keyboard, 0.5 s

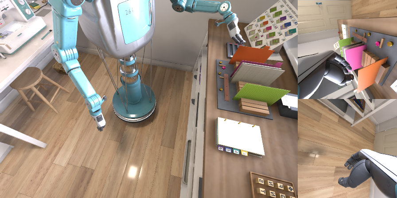R -338 845 364, -52 84 18, 49 46 -74, 40, tips 15 19 125, 21 74 125, 4 75 126. L 579 522 778, 80 57 -17, 23 -4 97, 12, tips 15 -34 124, 21 -61 125, 4 -61 125. Base. Camera 1464, 0 84 55, 100 0 0

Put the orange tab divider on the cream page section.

L> d6 f5 s1 k1 e1
